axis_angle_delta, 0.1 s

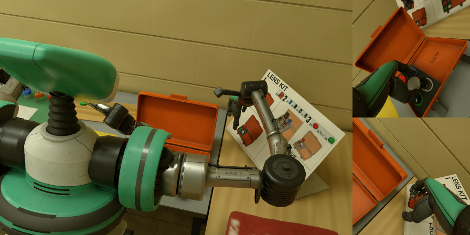R 515 -387 187, 0 0 -100, 97 26 0, 60, tips 15 9 125, 21 84 125, 4 84 125, -12 85 122, -27 87 109. L 368 -102 97, -2 0 -100, -89 46 2, 33, tips 15 -23 124, 24 -71 125, 6 -71 125, -10 -43 56, -22 -42 51. Base. Camera -520 -369 950, 78 14 -60, 22 -98 5

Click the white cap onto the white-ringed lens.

right position: 0.0 0.0 0.0; gripper: 6.0; thumb: 0.0 0.0 0.0; index: 0.0 0.0 0.0; middle: 0.0 0.0 0.0; ring: 0.0 0.0 0.0; little: -0.1 0.0 -0.1
left position: -0.9 -1.4 -1.1; rotation: 0.05 0.23 0.97 0.5; gripper: 1.8; thumb: 0.3 -3.1 -1.0; index: -0.2 1.6 -0.4; middle: 0.0 1.5 -0.5; ring: 0.0 0.0 0.0; little: 0.1 0.1 0.1
base: 0.0 0.0 0.0
